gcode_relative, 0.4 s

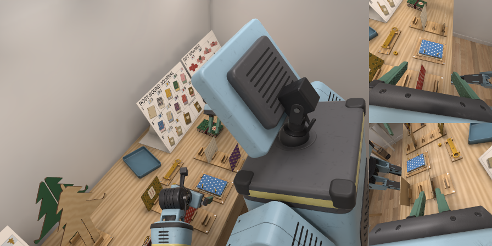R 453 -386 114, -14 70 -70, 98 -1 -21, 26. L 366 -15 131, 0 -70 -71, -100 0 1, 110. Base. Camera 21 598 1056, 40 -66 -64, -89 -46 -7

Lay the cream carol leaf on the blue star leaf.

T1 G91 G1 X-3.1 Y4.8 Z-13.8
